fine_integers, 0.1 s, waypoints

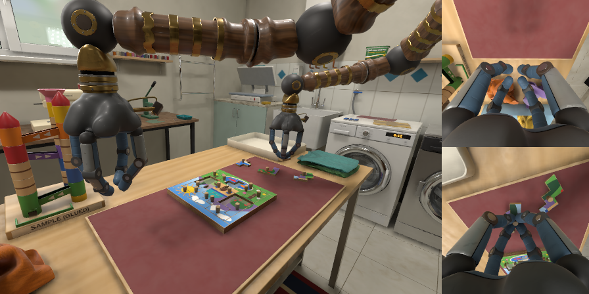R 499 -409 93, 1 0 -100, -30 95 0, 7, tips 0 -13 178, 14 0 178, 0 13 179, -13 0 179. L 657 246 181, 0 0 -100, -84 -54 0, 22, tips 0 20 179, 21 0 179, 0 -21 179, -21 0 179. Camera 261 460 388, 51 -80 -30, -84 -54 3
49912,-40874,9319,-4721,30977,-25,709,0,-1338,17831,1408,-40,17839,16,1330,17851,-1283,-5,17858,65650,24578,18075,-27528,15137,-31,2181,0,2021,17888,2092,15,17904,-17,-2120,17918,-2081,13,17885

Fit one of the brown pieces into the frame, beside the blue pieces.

54987,-34014,9319,6040,30782,-78,0,0,-366,17288,-68,-39,16964,26,-161,16969,129,-5,17043,65713,24577,18047,-27465,15247,60,2121,0,1990,17846,2149,15,17888,-17,-2143,17885,-2091,14,17883
